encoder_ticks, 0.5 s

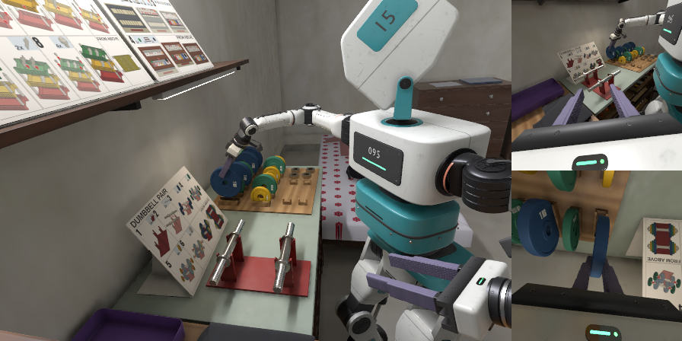R joints 92 91 -91 101 66 -67 47, 488 -591 169, 47 -29 -83, 52 85 0, 24. L joints 79 116 -86 123 -15 60 -88, 325 284 285, 36 -88 -31, -93 -38 0, 64. Torso joints 352. Base. Camera 638 640 695, -22 -89 -40, -96 28 -10
3097,3078,1014,3203,2798,1286,2586,24,2952,3369,1072,3446,1873,2733,1049,64,352,0,0,2048

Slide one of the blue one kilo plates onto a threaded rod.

3178,2961,1096,3266,2809,1076,2689,9,2952,3371,1070,3445,1874,2735,1046,64,353,0,0,2048
